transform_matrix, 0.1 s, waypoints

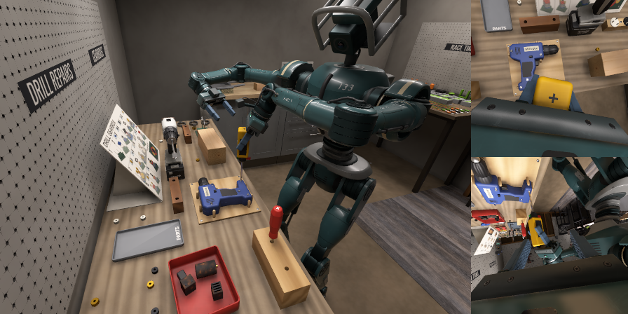R 356 -288 269, -17 85 -50, -98 -20 -1, 78. L 392 -125 218, 38 -29 -88, -61 -79 0, 42. Base. Camera 844 475 592, -51 -70 -50, -82 57 3
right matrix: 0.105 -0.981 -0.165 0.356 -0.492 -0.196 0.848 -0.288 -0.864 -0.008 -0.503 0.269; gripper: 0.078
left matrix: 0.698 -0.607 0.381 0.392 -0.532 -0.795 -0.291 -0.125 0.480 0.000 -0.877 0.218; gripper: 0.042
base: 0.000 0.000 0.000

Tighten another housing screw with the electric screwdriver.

right matrix: 0.109 -0.980 -0.165 0.357 -0.486 -0.198 0.852 -0.288 -0.867 -0.013 -0.498 0.269
left matrix: 0.703 -0.600 0.382 0.392 -0.525 -0.800 -0.289 -0.125 0.479 0.003 -0.878 0.210; gripper: 0.032
base: 0.000 -0.001 -0.001
